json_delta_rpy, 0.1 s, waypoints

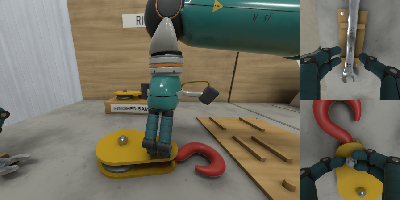R 387 -10 26, 0 -1 -100, -96 28 0, 14, tips 0 -18 129, 12 11 130, -12 14 130. L 335 356 45, 0 0 -100, 100 1 0, 34, tips 0 26 145, 12 -25 147, -12 -25 146. Base. Head 4 14. Camera 202 6 174, 97 7 -24, 7 -100 0

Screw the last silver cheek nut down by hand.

{"right": {"position": {"x": -1.5, "y": 0.7, "z": 0.3}, "rotation": {"roll": 0.0, "pitch": 0.2, "yaw": 0.0}, "grip": 0.33, "thumb": {"thumb_x": 0.0, "thumb_y": -12.1, "thumb_z": 1.8}, "index": {"index_x": 0.0, "index_y": 18.8, "index_z": -0.3}, "middle": {"middle_x": 0.0, "middle_y": 13.0, "middle_z": 1.0}}, "left": {"position": {"x": -0.5, "y": 0.0, "z": -0.1}, "rotation": {"roll": -0.1, "pitch": 0.0, "yaw": -0.9}, "thumb": {"thumb_x": 0.0, "thumb_y": 0.3, "thumb_z": 0.1}, "index": {"index_x": 0.0, "index_y": 0.0, "index_z": -0.7}, "middle": {"middle_x": 0.0, "middle_y": -0.3, "middle_z": 0.1}}, "base": {"forward": 0.0, "left": 0.1, "turn_left": 0.0}, "head": {"pan": -0.9, "tilt": 0.0}}
